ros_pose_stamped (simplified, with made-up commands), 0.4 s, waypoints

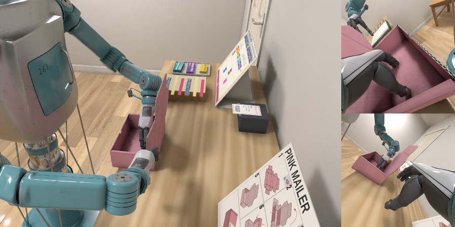R 501 -229 918, 5 45 -89, 12 89 45, 80, tips 15 -1 124, 21 94 125, 4 94 125. L 429 41 817, 1 -1 -100, -11 99 -1, 80, tips 14 1 124, 21 -94 125, 5 -94 125. Base. Camera 647 -760 1489, -12 82 -56, 99 15 1
right_pose: {position: {x: 0.5011, y: -0.2293, z: 0.9184}, orientation: {x: 0.062, y: 0.971, z: 0.231, w: 0.013}}
right_gripper: {position: 0.0805}
right_thumb: {thumb_x: 0.0148, thumb_y: -0.0011, thumb_z: 0.1240}
right_index: {index_x: 0.0210, index_y: 0.0943, index_z: 0.1253}
right_middle: {middle_x: 0.0038, middle_y: 0.0945, middle_z: 0.1250}
left_pose: {position: {x: 0.4289, y: 0.0412, z: 0.8166}, orientation: {x: -0.053, y: 0.999, z: -0.006, w: 0.005}}
left_gripper: {position: 0.0802}
left_thumb: {thumb_x: 0.0143, thumb_y: 0.0012, thumb_z: 0.1242}
left_index: {index_x: 0.0209, index_y: -0.0941, index_z: 0.1252}
left_middle: {middle_x: 0.0047, middle_y: -0.0938, middle_z: 0.1250}
base: {forward: 0.0000, left: 0.0000, turn_left: 0.000}

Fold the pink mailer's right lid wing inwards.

right_pose: {position: {x: 0.5154, y: -0.1967, z: 0.9163}, orientation: {x: 0.042, y: 0.969, z: 0.244, w: 0.011}}
right_gripper: {position: 0.0798}
right_index: {index_x: 0.0209, index_y: 0.0937, index_z: 0.1254}
right_middle: {middle_x: 0.0038, middle_y: 0.0947, middle_z: 0.1250}
left_pose: {position: {x: 0.4275, y: 0.0449, z: 0.8087}, orientation: {x: -0.054, y: 0.999, z: -0.002, w: -0.003}}
left_gripper: {position: 0.0812}
left_thumb: {thumb_x: 0.0154, thumb_y: 0.0022, thumb_z: 0.1242}
left_index: {index_x: 0.0211, index_y: -0.0939, index_z: 0.1255}
left_middle: {middle_x: 0.0037, middle_y: -0.0919, middle_z: 0.1260}
base: {forward: -0.0004, left: 0.0000, turn_left: 0.000}
